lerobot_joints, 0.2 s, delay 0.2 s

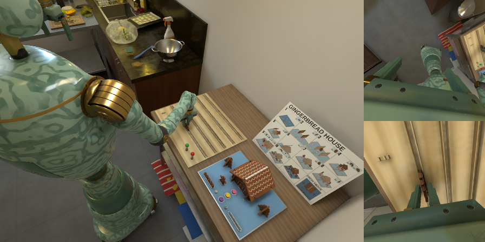R joints 17 12 8 74 46 -112 -20, 419 -372 39, -1 0 -100, 71 -71 -1, 18. L joints 136 51 -110 117 158 -112 99, 347 223 520, 0 0 -100, 0 -100 0, 110. Torso joints 533. Base. Camera -287 -529 942, 62 16 -77, 29 -96 3
{"right_j1.pos": 16.9, "right_j2.pos": 12.3, "right_j3.pos": 8.0, "right_j4.pos": 73.8, "right_j5.pos": 46.1, "right_j6.pos": -111.9, "right_j7.pos": -19.5, "right_grip.pos": 16, "left_j1.pos": 136.4, "left_j2.pos": 50.5, "left_j3.pos": -110.3, "left_j4.pos": 117.0, "left_j5.pos": 158.3, "left_j6.pos": -112.3, "left_j7.pos": 98.6, "left_grip.pos": 100, "t1.pos": 532.7, "forward.pos": 0.0, "left.pos": 0.0, "turn_left.pos": 0.0}

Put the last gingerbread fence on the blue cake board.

{"right_j1.pos": 16.8, "right_j2.pos": 12.4, "right_j3.pos": 7.7, "right_j4.pos": 73.2, "right_j5.pos": 45.7, "right_j6.pos": -110.8, "right_j7.pos": -20.0, "right_grip.pos": 6, "left_j1.pos": 136.4, "left_j2.pos": 50.5, "left_j3.pos": -110.3, "left_j4.pos": 117.0, "left_j5.pos": 158.3, "left_j6.pos": -112.3, "left_j7.pos": 98.6, "left_grip.pos": 100, "t1.pos": 532.7, "forward.pos": 0.0, "left.pos": 0.0, "turn_left.pos": 0.0}
